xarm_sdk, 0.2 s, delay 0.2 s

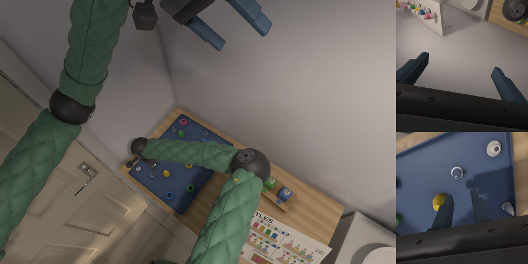R 678 81 77, 0 0 -100, 48 88 0, 30. L 659 -281 913, 0 -75 -67, 42 61 -68, 110. Base. Camera 335 -315 1169, 46 17 -87, 25 -97 -6
right.set_servo_cartesian([678.1, 81.2, 77.1, -179.9, -0.1, 151.2])
right.set_gripper_position(234)
left.set_servo_cartesian([659.1, -280.8, 913.0, -134.5, 18.3, 163.1])
left.set_gripper_position(850)
base.move(0.0, 0.0, 0.0)

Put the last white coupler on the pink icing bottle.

right.set_servo_cartesian([664.3, 162.1, 64.8, -180.1, 0.0, 151.3])
left.set_servo_cartesian([658.9, -279.8, 913.3, -134.6, 18.3, 163.1])
base.move(0.0, -0.1, 0.0)
